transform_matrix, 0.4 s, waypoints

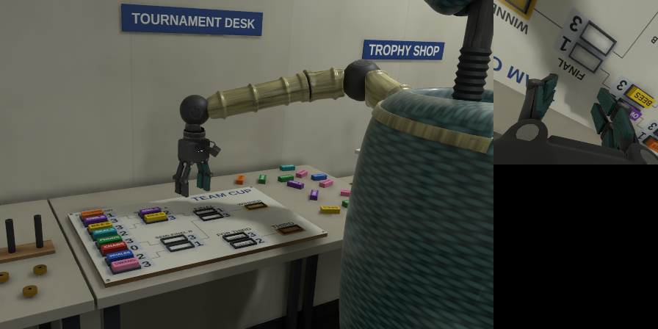R 818 -44 60, 1 1 -100, -8 100 1, 70. Base. Camera -266 729 545, 71 -64 -29, -66 -75 5
matrix: -0.997 -0.083 0.005 0.818 -0.083 0.996 0.007 -0.044 -0.006 0.006 -1.000 0.060; gripper: 0.070
base: 0.000 0.000 0.000

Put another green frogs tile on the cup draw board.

matrix: -0.940 -0.341 0.008 0.847 -0.341 0.940 0.003 -0.183 -0.009 0.000 -1.000 0.060
